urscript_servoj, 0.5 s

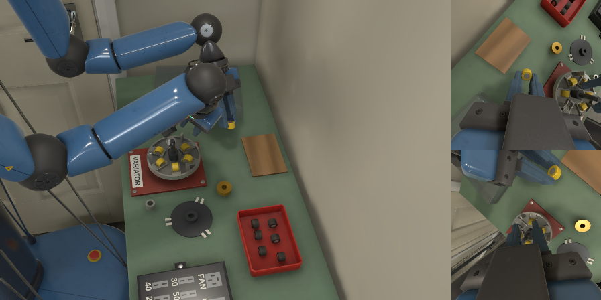R joints -37 26 80 25 -103 -23, 440 169 135, -21 35 -91, 88 -33 -33, 25. L joints 21 5 98 34 -92 -57, 513 246 84, 33 -48 -81, -68 -72 15, 18. Torso joints 777. Base. Camera 603 -538 908, -7 64 -76, 99 15 3
servoj([-0.6431, 0.4621, 1.3993, 0.4338, -1.7939, -0.4085]) # right
rq_move(188) # right
servoj([0.3608, 0.0814, 1.7115, 0.5983, -1.6110, -0.9866]) # left
rq_move(206) # left
set_torso([0.777])
set_base([0.000, 0.000, 0.0000])

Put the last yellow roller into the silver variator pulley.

servoj([-0.5763, 0.5799, 1.0941, 0.7712, -1.6063, 0.0845]) # right
servoj([0.6283, -0.0566, 1.8051, 0.9509, -1.7524, -1.4844]) # left
rq_move(255) # left
